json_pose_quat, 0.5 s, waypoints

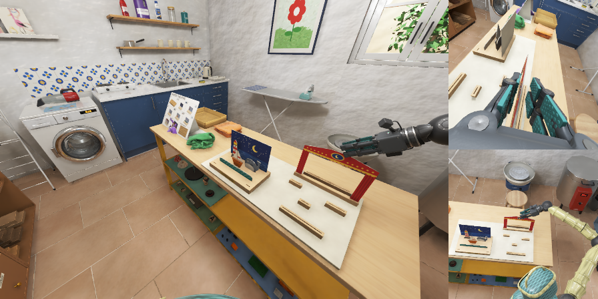R 819 -38 249, 13 76 -64, 99 -17 0, 22. Base. Camera 122 53 573, 67 50 -54, 60 -80 0
{"arm": {"position": [0.819, -0.038, 0.249], "rotation": [0.274, -0.692, -0.582, -0.327], "gripper": 0.022}, "base": [0.000, 0.000, 0.000]}

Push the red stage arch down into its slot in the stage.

{"arm": {"position": [0.819, -0.038, 0.207]}}
